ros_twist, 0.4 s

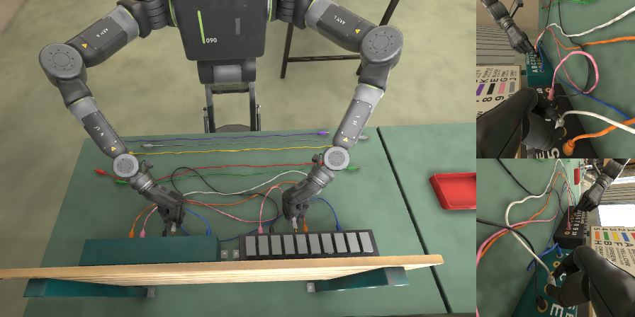R 629 -178 76, 72 0 -69, 2 100 1, 1, tips 16 36 124, 16 59 125, 6 45 63, -10 43 56, -22 42 51. L 634 189 74, 72 -2 -69, 2 100 -1, 2, tips 14 -35 124, 16 -58 125, 7 -45 62, -10 -43 56, -22 -42 51. Base. Camera 832 32 809, -50 -1 -87, 4 100 -3

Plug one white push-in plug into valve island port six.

right_twist: {linear: {x: 0.006, y: 0.000, z: -0.015}, angular: {x: 0.00, y: 0.00, z: 0.05}}
right_gripper: {position: 0.000}
right_thumb: {thumb_x: -0.004, thumb_y: 0.000, thumb_z: 0.001}
right_index: {index_x: 0.000, index_y: 0.000, index_z: 0.000}
right_middle: {middle_x: 0.000, middle_y: 0.000, middle_z: 0.000}
right_ring: {ring_x: 0.000, ring_y: 0.000, ring_z: 0.000}
right_little: {little_x: 0.000, little_y: 0.000, little_z: 0.000}
left_twist: {linear: {x: 0.007, y: -0.003, z: -0.014}, angular: {x: -0.01, y: 0.00, z: -0.02}}
left_gripper: {position: 0.000}
left_thumb: {thumb_x: 0.000, thumb_y: 0.000, thumb_z: 0.000}
left_index: {index_x: 0.000, index_y: 0.000, index_z: 0.000}
left_middle: {middle_x: 0.000, middle_y: 0.000, middle_z: 0.000}
left_ring: {ring_x: 0.000, ring_y: 0.000, ring_z: 0.000}
left_little: {little_x: 0.000, little_y: 0.000, little_z: 0.000}
cmd_vel: {linear: {x: 0.000, y: 0.000}, angular: {z: 0.000}}
